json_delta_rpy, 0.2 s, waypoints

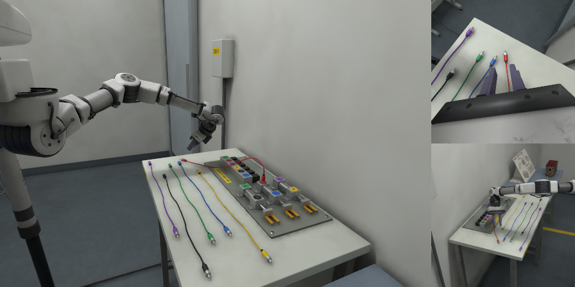R 743 328 950, -33 57 -76, 75 64 16, 28. Base. Camera 430 -699 1335, 37 87 -33, 92 -38 1

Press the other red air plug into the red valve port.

{"arm": {"position": {"x": -0.2, "y": 21.2, "z": -23.4}, "rotation": {"roll": -2.3, "pitch": 8.2, "yaw": -3.2}}, "base": {"forward": 0.0, "left": 0.2, "turn_left": 0.0}}
